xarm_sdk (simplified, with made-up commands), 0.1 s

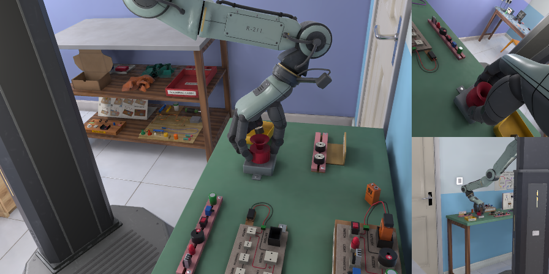R 489 261 49, 7 -6 -100, -64 -77 0, 41, tips 20 25 148, 31 85 150, 8 85 150, -14 51 68. Base. Camera 897 -296 529, -61 58 -53, 73 67 -10
arm.set_servo_cartesian([488.6, 260.6, 48.5, 179.8, -5.2, -39.8])
arm.set_gripper_position(303)
arm.move_thumb(20.3, 24.9, 148.5)
arm.move_index(31.3, 84.9, 150.2)
arm.move_middle(8.1, 85.4, 149.6)
arm.move_ring(-13.5, 51.4, 67.7)
base.move(0.0, 0.0, 0.0)

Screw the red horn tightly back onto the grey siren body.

arm.set_servo_cartesian([488.6, 260.7, 48.4, 179.8, -5.2, -39.8])
arm.set_gripper_position(343)
arm.move_thumb(20.3, 21.0, 148.5)
arm.move_index(30.3, 90.1, 150.2)
arm.move_middle(8.1, 90.5, 149.6)
arm.move_ring(-13.5, 51.3, 67.8)
base.move(0.1, 0.0, 0.0)
